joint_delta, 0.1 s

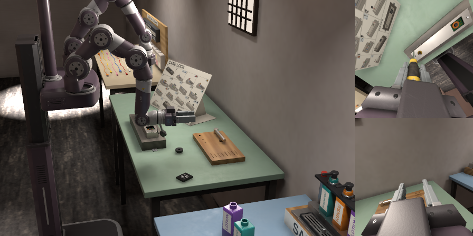R joints 11 42 69 74 0 -95 0, 532 -283 214, 98 -20 1, -20 -98 1, 46. L joints -4 30 0 121 -3 28 -44, 416 171 270, 2 2 -100, -77 -64 -3, 31. Torso joints 854. Base. Camera 19 -2016 938, 23 90 -38, 97 -25 0

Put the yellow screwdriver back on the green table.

R424498504502493495499500 L463536485433482537554490 B500500500
